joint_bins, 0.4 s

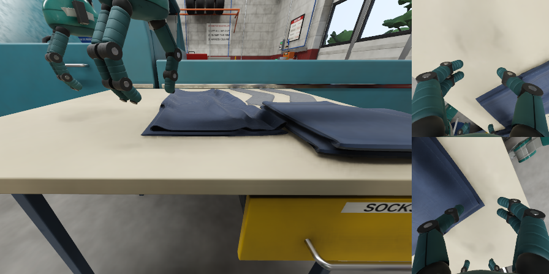R joints 128 30 -79 96 101 -87 -55, 423 85 889, 1 0 -100, -85 52 -1, 60, tips 0 -39 145, 12 38 146, -12 38 146. L joints 120 76 -85 97 -78 85 10, 544 253 888, 1 0 -100, 80 -60 1, 60, tips 0 39 146, 12 -38 147, -12 -38 147. Torso joints 365. Base. Head 0 26. Camera 184 0 918, 90 0 -43, 0 -100 0

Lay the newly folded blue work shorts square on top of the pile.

119 147 131 117 125 122 72 122 128 128 128 128 128 128 128 128 128 132 106 128 110 128 130 164 122 128 128 128 128 128 128 128 128 128 128 128 128 128 128 128
